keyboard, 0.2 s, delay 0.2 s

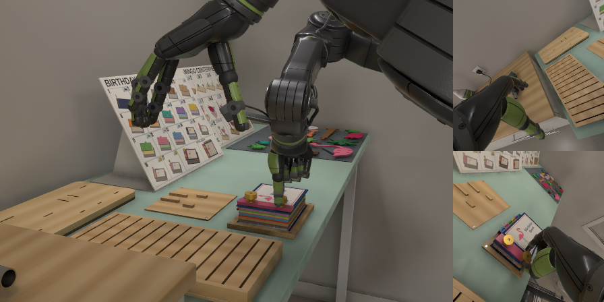R 107 286 851, -1 100 0, 21 1 98, 13, tips 16 27 124, 16 64 125, 7 45 63, -10 42 56, -22 42 51. L -38 92 558, 0 100 0, 96 0 -29, 96, tips 15 12 123, 21 -106 124, 4 -106 125, -13 -107 122, -28 -104 102. Base. Camera 331, 0 23 97, 100 -2 0

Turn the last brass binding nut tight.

R> s1 q3 x3 thumb -1 5 0 index -1 5 0 middle 0 -1 11 ring 0 -2 10 little 0 -2 8
